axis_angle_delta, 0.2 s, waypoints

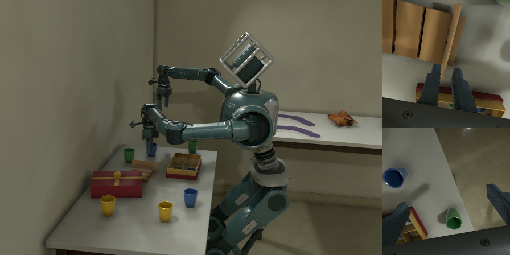R 459 -383 240, -1 0 -100, -25 -97 0, 110. L 496 -44 109, 0 0 -100, -17 -99 0, 17. Base. Camera 298 1765 829, 0 -95 -31, -100 -1 5

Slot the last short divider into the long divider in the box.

right position: 0.0 0.0 0.0; rotation: -0.52 -0.10 0.85 0.3
left position: -0.1 0.0 -4.4
base: -0.1 0.0 0.0
